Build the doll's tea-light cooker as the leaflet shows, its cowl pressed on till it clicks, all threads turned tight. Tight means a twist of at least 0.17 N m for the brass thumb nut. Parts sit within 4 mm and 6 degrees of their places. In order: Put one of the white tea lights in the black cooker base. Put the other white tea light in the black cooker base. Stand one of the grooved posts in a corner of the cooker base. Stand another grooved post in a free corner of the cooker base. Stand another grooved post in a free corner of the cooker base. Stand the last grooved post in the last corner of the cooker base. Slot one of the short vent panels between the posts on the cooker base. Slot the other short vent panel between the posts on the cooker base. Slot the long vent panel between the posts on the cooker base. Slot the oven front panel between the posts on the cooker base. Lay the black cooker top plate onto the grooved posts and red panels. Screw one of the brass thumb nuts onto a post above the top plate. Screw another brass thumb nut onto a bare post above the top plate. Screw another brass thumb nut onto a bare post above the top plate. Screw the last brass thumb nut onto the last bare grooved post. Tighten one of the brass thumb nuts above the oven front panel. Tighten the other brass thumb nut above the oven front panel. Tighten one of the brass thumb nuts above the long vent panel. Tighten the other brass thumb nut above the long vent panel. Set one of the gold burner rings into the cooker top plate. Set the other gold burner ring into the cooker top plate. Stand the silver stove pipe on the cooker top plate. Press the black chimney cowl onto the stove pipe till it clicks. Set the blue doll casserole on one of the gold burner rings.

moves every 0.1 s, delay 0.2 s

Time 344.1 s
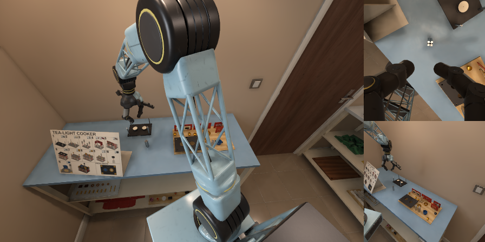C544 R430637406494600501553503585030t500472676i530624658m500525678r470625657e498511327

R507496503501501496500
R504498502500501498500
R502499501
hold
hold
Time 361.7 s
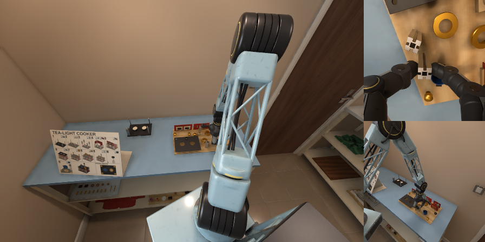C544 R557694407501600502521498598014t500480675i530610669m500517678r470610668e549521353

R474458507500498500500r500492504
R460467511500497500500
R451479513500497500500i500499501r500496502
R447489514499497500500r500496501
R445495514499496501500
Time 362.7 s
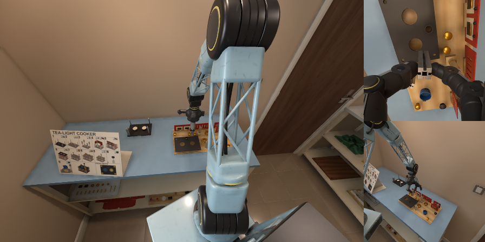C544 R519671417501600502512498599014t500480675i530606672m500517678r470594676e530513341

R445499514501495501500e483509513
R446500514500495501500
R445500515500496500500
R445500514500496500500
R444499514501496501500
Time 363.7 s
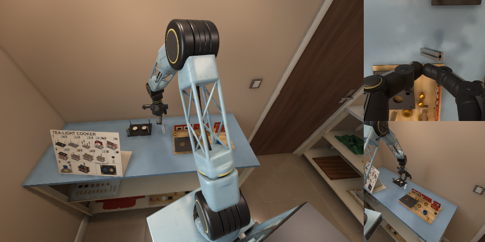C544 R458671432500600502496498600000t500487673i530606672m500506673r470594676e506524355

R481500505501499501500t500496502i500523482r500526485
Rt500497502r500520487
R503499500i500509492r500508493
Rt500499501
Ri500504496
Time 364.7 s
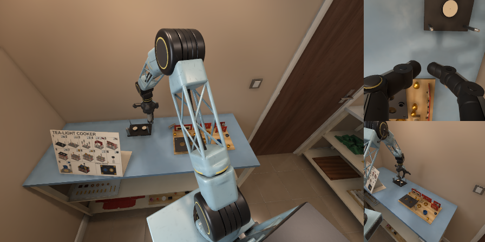C544 R445671436500600503493497600009t500483676i530622660m500515678r470625657e498530359

R523517515500488494500t500491500m500510500
R524518516501485492500m500507500
R523517516502484492500i500503497
R522517515502484492500
R523517515503484492500
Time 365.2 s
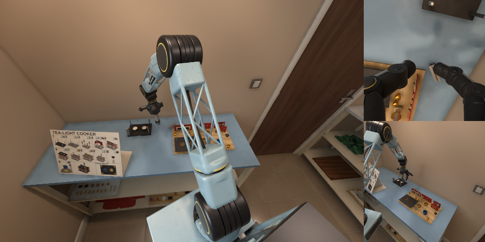C544 R455679443510599504472499596028t500474676i530621660m500525678r470625657e498534365

R523518516503484492500i500503497
R523517515504485492500
R521515514504487494500i500503497
R518513511503490495500i500503497
R514510509502493496500i500503497
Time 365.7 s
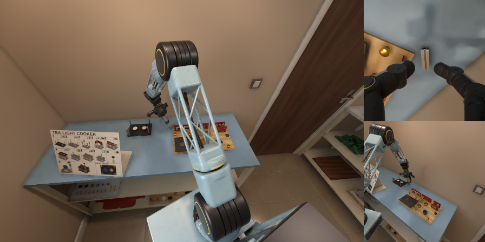C544 R467687450520597512449500586030t500473676i530619662m500526678r470625657e496539369

R510508507502495498500i500506494
R505504503501497499500
hold
hold
hold
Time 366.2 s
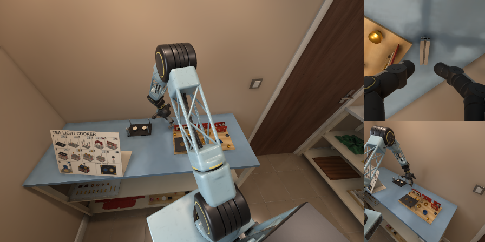C544 R473692455523596518438500579030t500473676i530618662m500526678r470625657e495542371

R499507500500502500500
R498516501500504500500
R497525501500506500500
R498528501501507500500
R498526500
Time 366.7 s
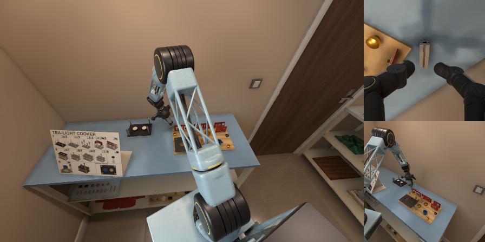C544 R472696455524596517441500581030t500473676i530619662m500526678r470625657e493544372

R498522500
R500517500500500500500e498511508
R501512500
R501506500
hold
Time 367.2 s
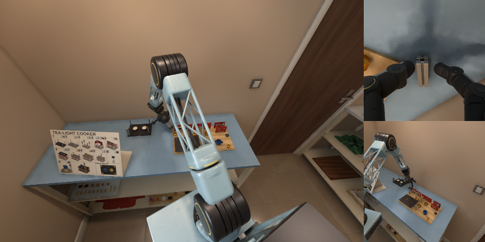C544 R472707455525595516446500584030t500473676i530619662m500526678r470625657e489552377

hold
hold
hold
R500501500
hold
R500502500
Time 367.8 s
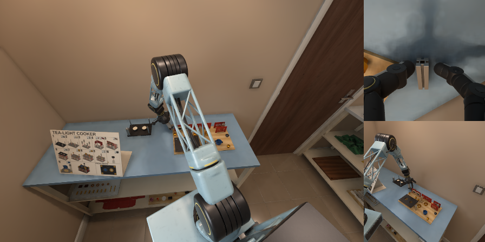C544 R472709455525595516445500584030t500473676i530619662m500526678r470625657e489553378

R500502500
hold
R500502500
hold
R500500500
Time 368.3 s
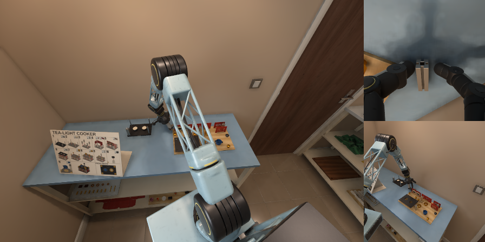C544 R472710455525595516445500584030t500473676i530619662m500526678r470625657e488553378

Rt500499500
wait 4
Rt500501500m500499500
Rt500504500m500495500
Rt500508500m500492500
R500499500t500505500m500494500
Rt500505500m500494500
Rt500501500m500499500
Rt500505498i500505496m500493497r500498502
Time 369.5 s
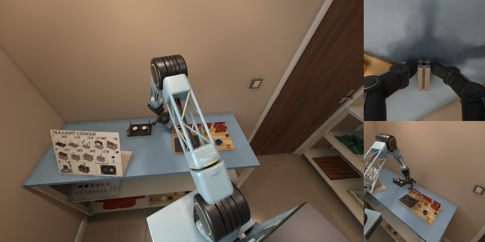C544 R472710455525595516445500584019t500478676i530619662m500520678r470625657e488553378

Rt500509496i500501499m500486494r500493506
Rt500512495i500496503m500482492r500493506
Rt500511496i500493506m500483493r500492506
Ri500494505r500492506
Ri500496503m500483493r500492506
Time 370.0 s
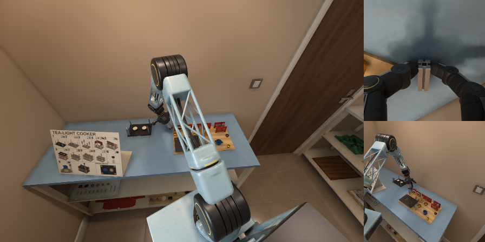C544 R472710455525595516445500584015t500480675i530617664m500518678r470619661e488553378

Ri500503498r500507495
Ri500503498r500507495
hold
Ri500503498r500503498
Rr500503498
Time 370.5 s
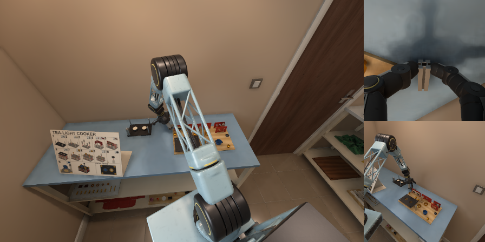C544 R472710455525595516445500584015t500480675i530613667m500518678r470618663e488553378

Ri500503498r500502498
Rr500502498
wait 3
R501493500
R500486499
R499476498499501501500
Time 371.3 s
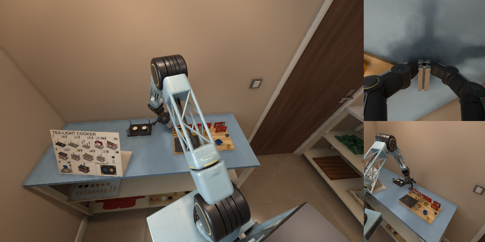C544 R472710455525595516445500584015t500480675i530616664m500518678r470623659e488553378

R498471496498501503500
R496472494495503508500
R494479490492504513500
R493485489490505516500
R492490487490505517500
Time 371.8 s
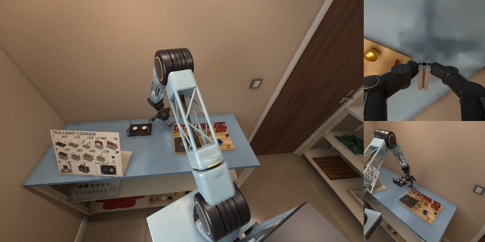C544 R471698454520597513447500585015t500480675i530616664m500518678r470623659e495546375

R491492487490506517500
R492494487490506517500
R492497488491505518500
R492498487491505518500
R492499487491506519500
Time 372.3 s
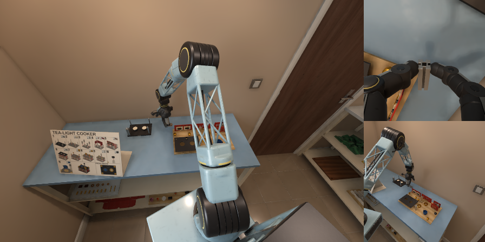C544 R466693447493600496455500590015t500480675i530616664m500518678r470623659e517543379

R492500487492506519500
R493501487492505519500e554520513
R492501487492505519500e555524512
R492502487493506519500e555528511
R492502487493506519500e555532510
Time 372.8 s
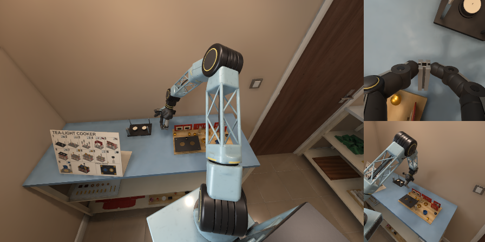C544 R461692440462591485464500593015t500480675i530616664m500518678r470623659e540549384

R492502486494506519500
R492503486494505519500
R491503485494505519500
R491503485494506520500
R490502485495506520500
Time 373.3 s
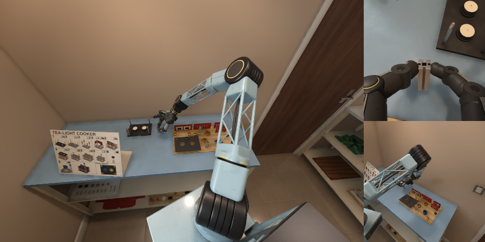C544 R456692433434573481473500596015t500480675i530616664m500518678r470623659e566564388

R490502484496505519500
R489504483496505519500e546564498
R489506483496505518500e538564497
R492508487497504514500e527554497
R495509492498503509500
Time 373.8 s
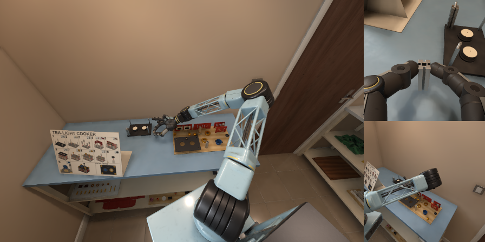C544 R451692425413546483481500598015t500480675i530616664m500517678r470623659e591592389

R497507496
hold
hold
hold
R500501500500500501500
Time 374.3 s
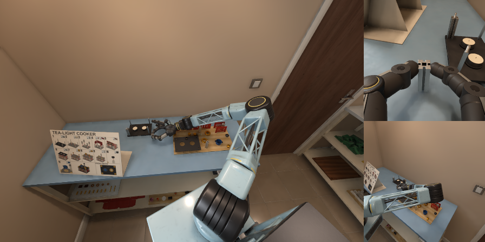C544 R448695421407533486486501599015t500480675i530616664m500517678r470623659e599608388

R500503500500500502500
R501506500500500502500
R501506500
R500505500500500501500
R500504500
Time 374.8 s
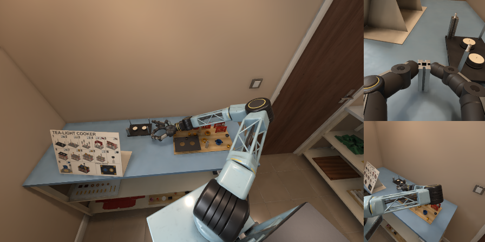C544 R448697421406531486486501599015t500480675i530616664m500517678r470623659e600611388

R500503500
R500502500
R500502500
R500502500
R500500500
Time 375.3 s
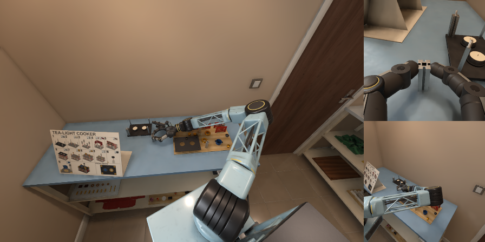C544 R448699421406530486486501599015t500480675i530616664m500517678r470623659e600614388

hold
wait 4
Rt500505498i500501499m500491497r500502498
Rt500499500i500501500m500499500r500499500
Rm500501500r500500501
R500500500i500499501
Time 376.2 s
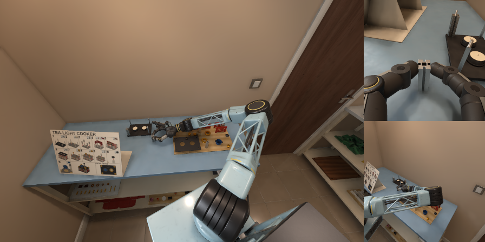C544 R448699421406530486486501599015t500479675i530617664m500518678r470623658e601614388

Rt500499500m500501500
R501499500
R503498501t500495500i500501499m500505500
R507495501t500491500i500505496m500508500r500501499
R511491501t500493500
R515487502t500497500m500504500r500502499
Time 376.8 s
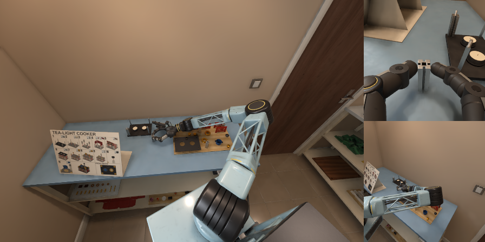C544 R449698421406530486486501599021t500476676i530616665m500521678r470623659e601614388

R516485502i500505495
R514484502i500505496
R511486501i500505496
R508489501
R505494501i500503497
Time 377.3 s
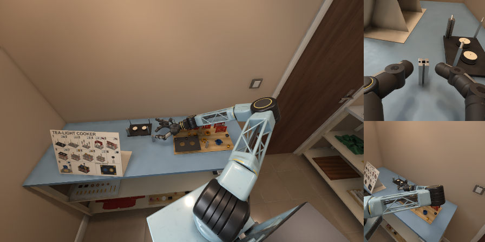C544 R456692422406531486486501599034t500470676i530620661m500527678r470625657e605607384

hold
hold
hold
R498495500501494495500m500499500
R496490501502487490500t500503499i500498502m500494498r500498501
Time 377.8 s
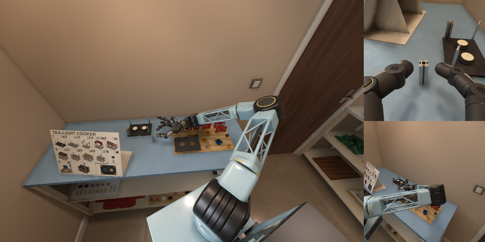C544 R458689423406530486486501599034t500470676i530625657m500527678r470625657e606604383

R492488502505481486500t500501500i500501500m500498500r500500499e446443518
R491492501506477483500t500502500i500499500m500497499r500501500e436446518
R492493501508474481500t500500501i500500499m500502501r500502499
R490494501511473481500i500501499
R490494501513473482500i500505496
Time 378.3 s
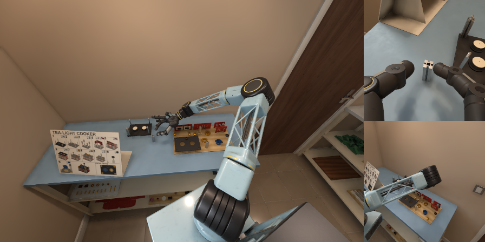C544 R456686423418547467463500593029t500472675i530624657m500524677r470624657e587584389

R491495500514473483500
R490496500515473484500i500502498
R489497499517473486500
R490497498518473488500
R492498497519473490500
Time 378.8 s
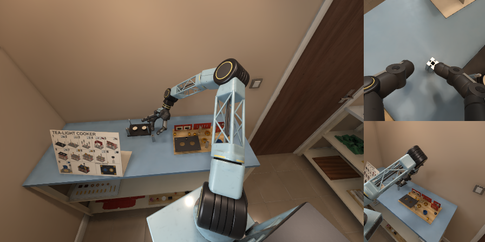C544 R452684422461578451421499562031t500472676i530625657m500526678r470625657e553565393

R492498497520473491500
R491499497521474493500
R491498497521474496500e473473481
R492499496521473497500e479474480
R492499496521474499500
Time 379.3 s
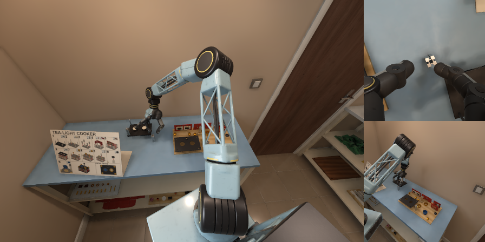C544 R449684422490594468403498523031t500472676i530624657m500526678r470625657e531552387

R491499496520476501500
R494499497513484502500
hold
hold
hold
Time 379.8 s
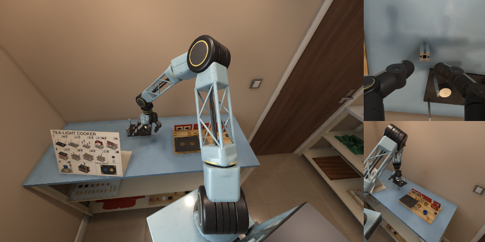C544 R445684421498600499402498481031t500472676i530624657m500526678r470625657e524540377

R499507498
R499514499500501500500
R499522500500502500500
R499525500
R500524500500502500500
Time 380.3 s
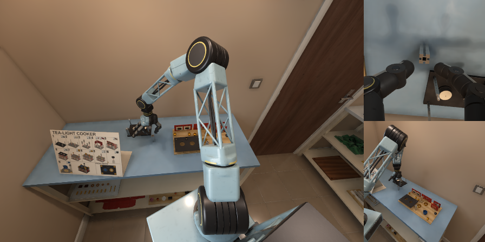C544 R444688420497600499402497481031t500472676i530624657m500526678r470625657e522541378

R500520500
R500515500501501500500
R500510499
R500505499
hold
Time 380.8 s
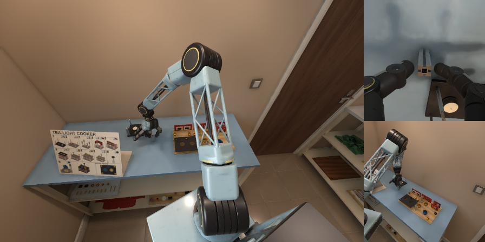C544 R444698421498600499401498484031t500472676i530624657m500526678r470625657e518547382

hold
hold
Rt500502500m500498500
Rt500506500m500495500
Rt500509500m500491500
Rt500506500m500495500
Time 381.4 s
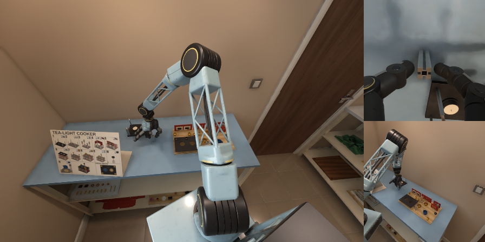C544 R444699420498600500401498484029t500473676i530624657m500525678r470625657e518547382

Rt500506500m500495500
Rt500503499m500496499
R500500500500501500500t500506497i500495504m500489495r500497503
Rt500510496i500493506m500483493r500493506
Rt500511496i500492506m500482493r500491508
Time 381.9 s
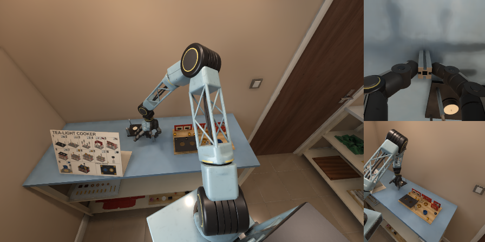C544 R444699420498600500401498484017t500479676i530624657m500519679r470625657e518547382

Rt500511496i500492506r500492506
R500499500i500492506r500492506
R500493500i500492505r500493505
R500485500i500492505
R500475501i500492505e510490493
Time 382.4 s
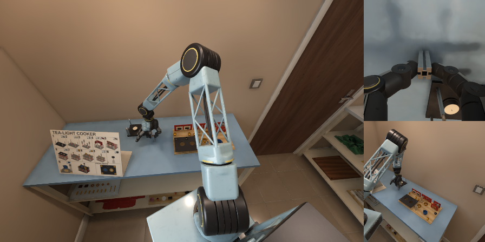C544 R444699420498600500401498484014t500480676i530612667m500517678r470609669e518547382

R499467502i500492505r500501499
R497459505499501500500i500492505
R495455507499502500500
R490457515500503500500
R486465522500503500500
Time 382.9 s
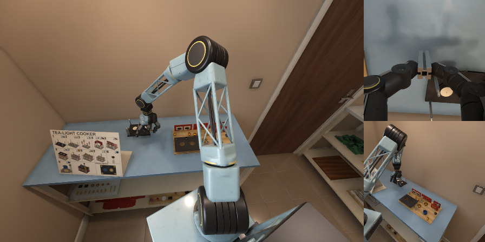C544 R443683422497600500401497485014t500480676i530600674m500517678r470603673e522541377

R482480527500503500500
R482493529
R484501526500502500500
R487504520e492517514
R492506512
